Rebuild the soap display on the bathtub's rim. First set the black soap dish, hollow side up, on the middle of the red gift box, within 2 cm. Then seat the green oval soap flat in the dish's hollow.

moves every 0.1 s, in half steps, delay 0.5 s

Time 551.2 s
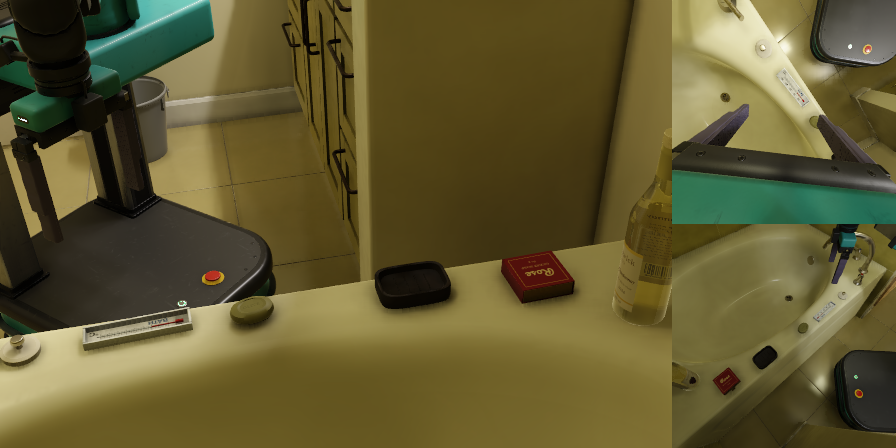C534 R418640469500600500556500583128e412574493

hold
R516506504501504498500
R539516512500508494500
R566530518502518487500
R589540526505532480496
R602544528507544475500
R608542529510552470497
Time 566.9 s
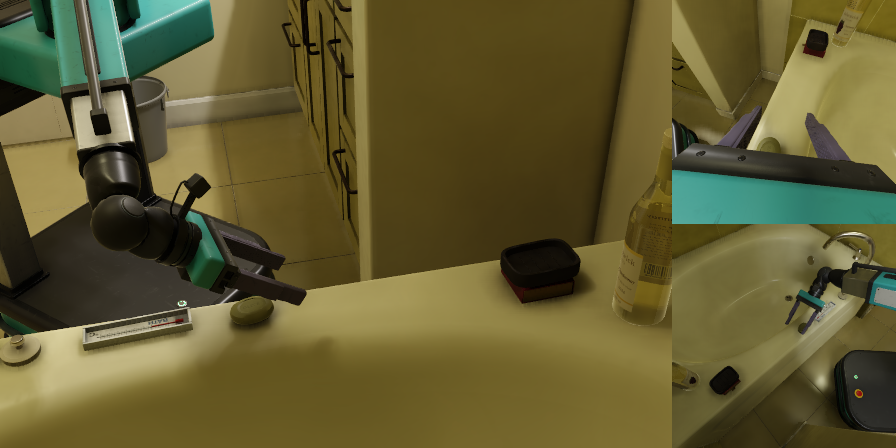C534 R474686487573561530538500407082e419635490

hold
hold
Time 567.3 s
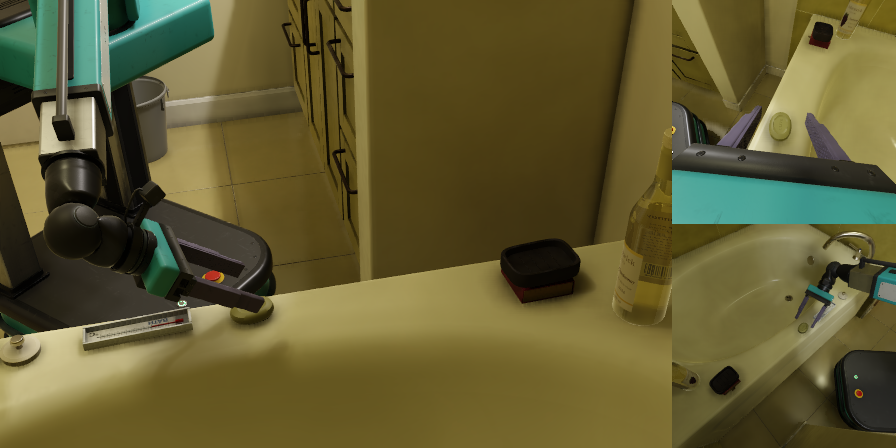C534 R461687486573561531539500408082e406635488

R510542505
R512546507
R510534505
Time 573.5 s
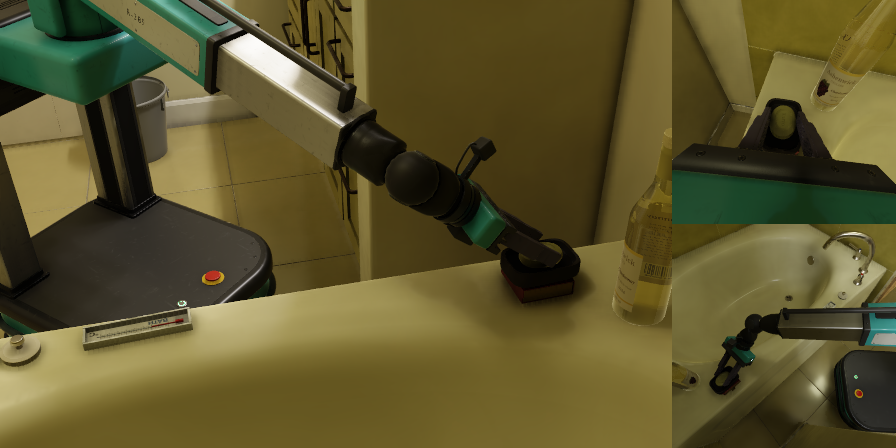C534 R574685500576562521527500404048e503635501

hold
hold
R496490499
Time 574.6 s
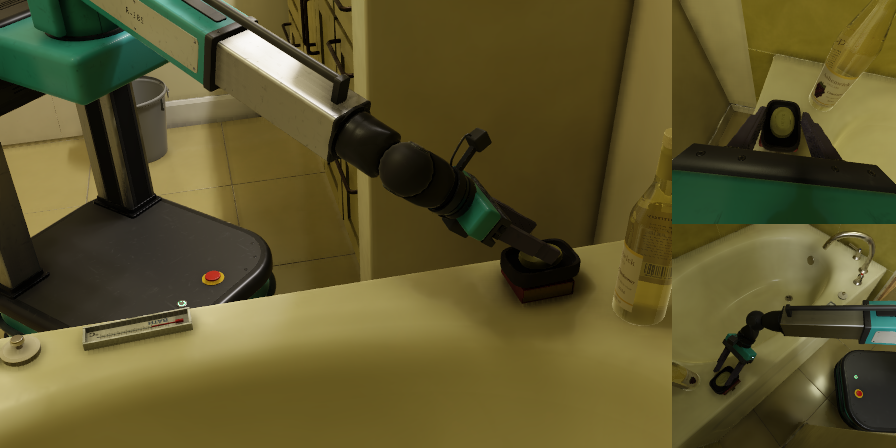C534 R572681499576562520526500403066e500631501

R489494497
hold
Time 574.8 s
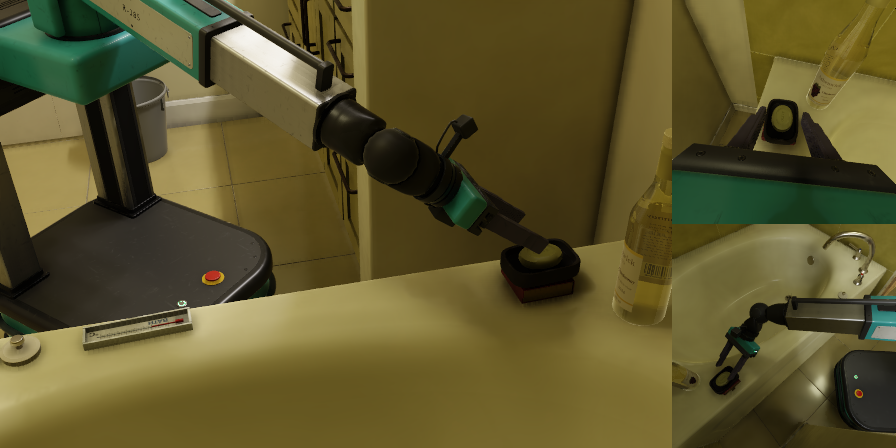C534 R565674498576562520526500403066e494626500

hold
hold
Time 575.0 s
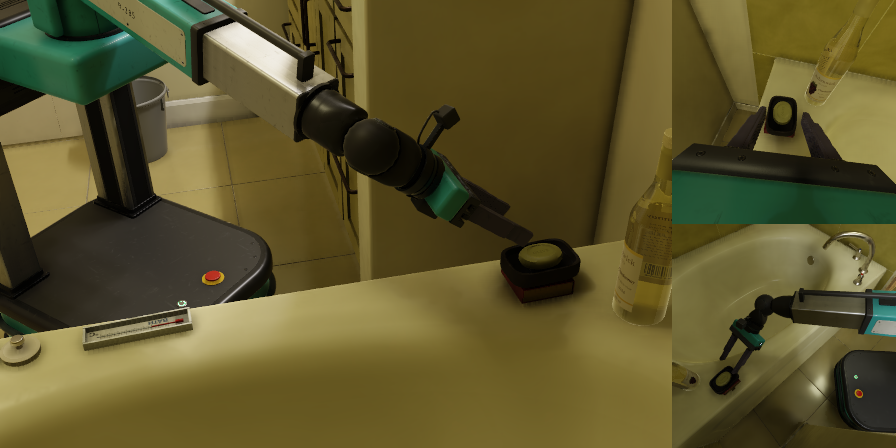C534 R559670496576562520526500403066e489622499

hold
hold
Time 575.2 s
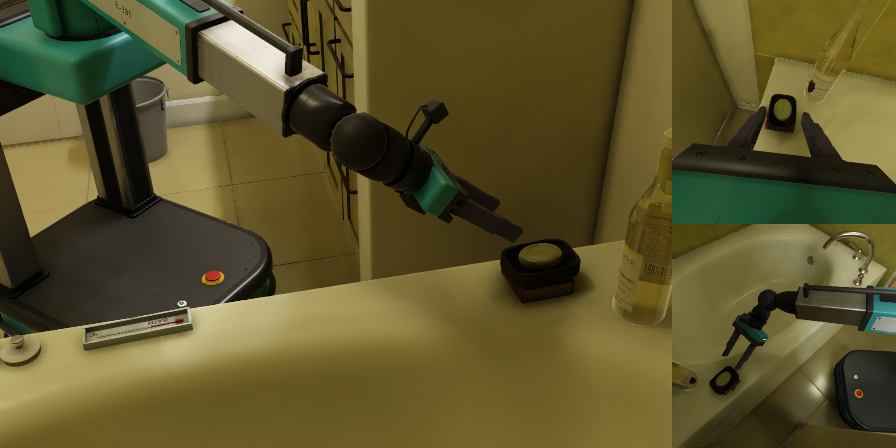C534 R557668495576562520526500403066e486620499

hold
hold
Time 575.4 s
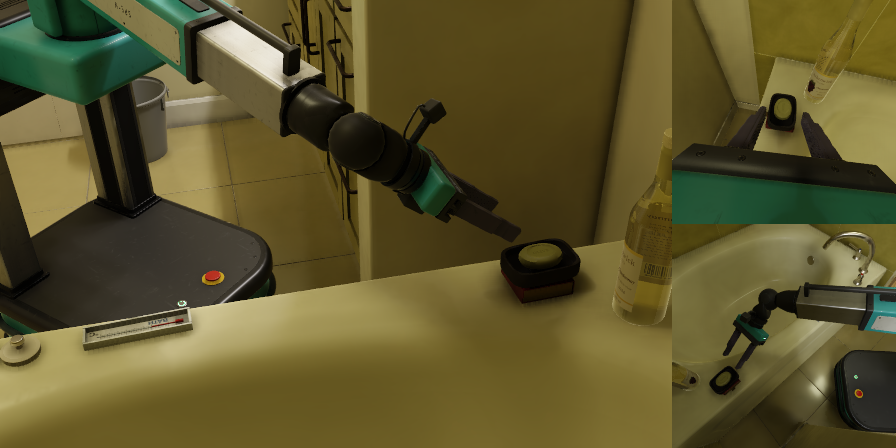C534 R556667495576562520526500403066e486620499

hold
hold
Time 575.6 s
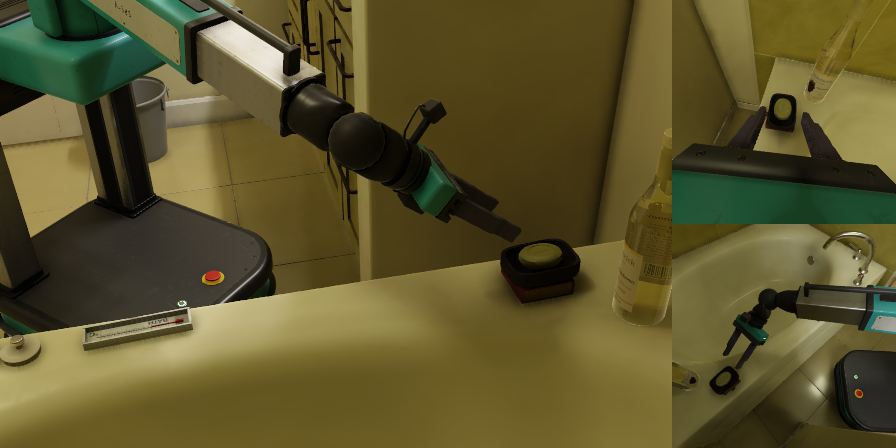C534 R556667495576562520526500403066e486620499

hold
hold
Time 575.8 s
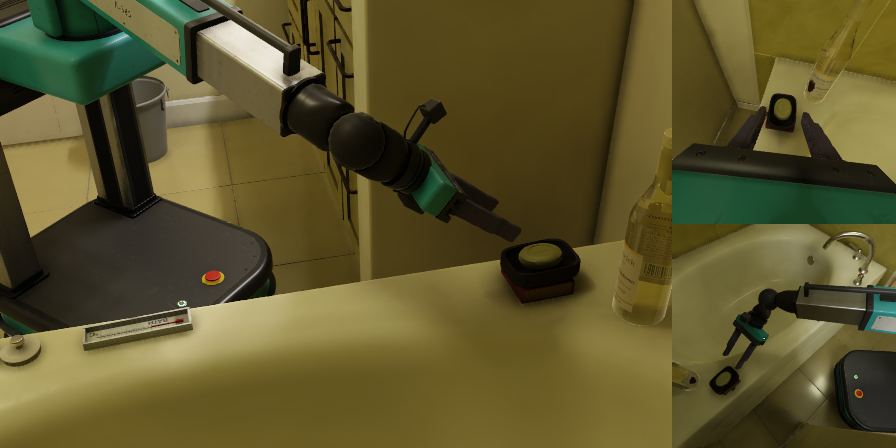C534 R556667495576562520526500403066e486620499

hold
hold
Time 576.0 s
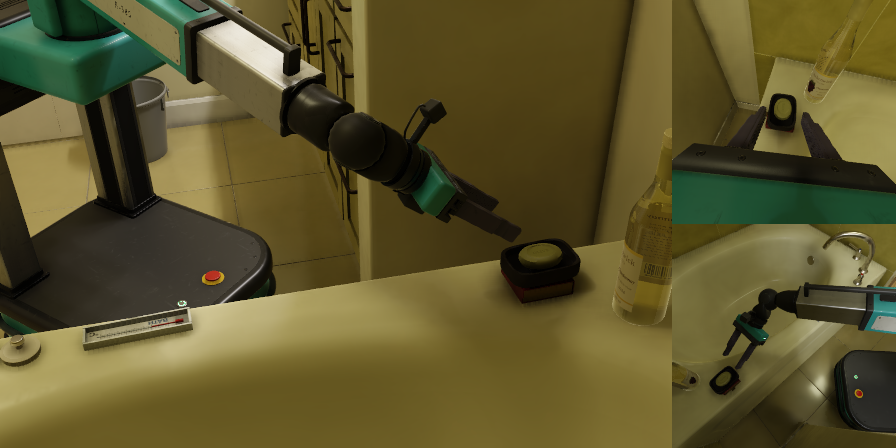C534 R556667495576562520526500403066e486620499

done
